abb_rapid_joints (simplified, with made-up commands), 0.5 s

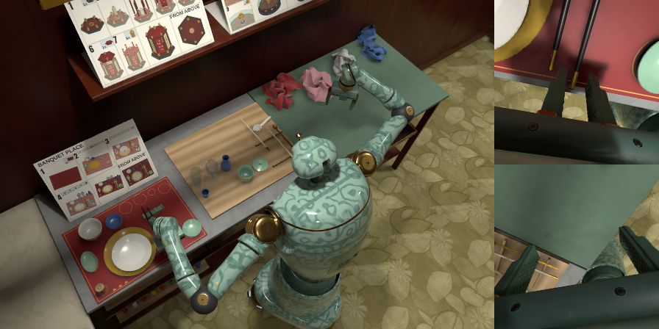R joints 135 80 -90 112 -137 152 -158, 413 -416 233, 2 0 -100, -76 -66 -1, 99. L joints 136 113 -116 121 121 -118 50, 334 519 44, 5 0 -100, 0 -100 0, 24. Torso joints 195. Base. Camera -305 665 1627, 42 -33 -84, -58 -81 3
T_ROB_R: MoveAbsJ [135.1,80.2,-90.0,112.5,-136.9,151.8,-158.5], v10, fine, tool0;
T_ROB_R: g_MoveTo 98.5;
T_ROB_L: MoveAbsJ [136.4,112.9,-115.6,120.8,121.1,-118.3,49.6], v10, fine, tool0;
T_ROB_L: g_MoveTo 23.7;
Set_torso [195.4];
Set_base [0.0,0.0,0.0];

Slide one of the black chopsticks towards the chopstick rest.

T_ROB_L: MoveAbsJ [136.6,113.6,-120.3,120.2,115.4,-112.6,46.0], v60, fine, tool0;
T_ROB_L: g_MoveTo 20.7;
